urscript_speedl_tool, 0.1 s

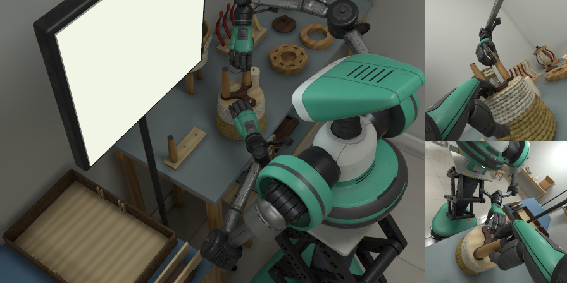R 64 1265 1333, 2 100 0, -9 0 -100, 16, tips 14 33 123, 22 64 125, 4 63 125, -12 60 122, -28 62 110. L 54 1391 1205, -17 65 74, 24 76 -61, 78, tips 15 0 124, 21 -93 125, 4 -93 125, -12 -94 121, -28 -95 107. Base. Camera 1506, -3 78 62, 100 4 0

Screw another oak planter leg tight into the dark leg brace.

speedl(in_tool([0.003, 0.003, 0.000, 0.02, -0.01, 2.09]), a=5) # right
rq_move(253) # right
set_thumb([0.006, 0.011, -0.012]) # right
set_index([-0.004, -0.013, -0.005]) # right
set_middle([-0.005, -0.012, -0.013]) # right
set_ring([0.000, 0.000, 0.000]) # right
set_little([0.000, 0.000, 0.000]) # right
speedl(in_tool([0.000, 0.000, 0.000, 0.00, 0.00, 0.00]), a=5) # left
rq_move(89) # left
set_thumb([0.000, 0.000, 0.000]) # left
set_index([0.000, 0.000, 0.000]) # left
set_middle([0.000, 0.000, 0.000]) # left
set_ring([0.000, 0.000, 0.000]) # left
set_little([0.000, 0.000, 0.000]) # left
set_base([0.000, 0.000, 0.00])
